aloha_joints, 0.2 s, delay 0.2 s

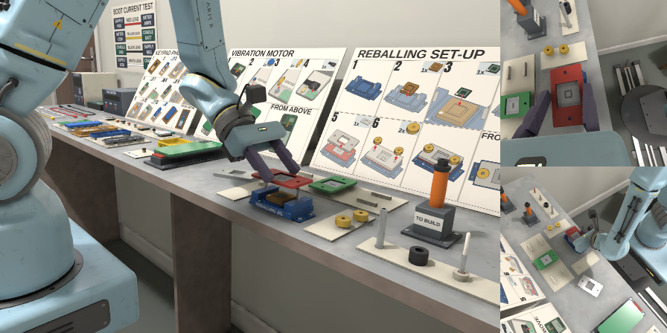R joints 22 24 25 140 -101 74 -39, 383 -159 66, 0 -78 -63, -100 1 -1, 51. Torso joints 413. Camera -29 -548 237, 66 70 -27, 73 -69 2
[0.388, 0.425, 0.429, 2.449, -1.761, 1.286, -0.688, 0.70, 0.413]

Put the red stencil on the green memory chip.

[0.391, 0.429, 0.429, 2.448, -1.759, 1.280, -0.687, 0.57, 0.413]
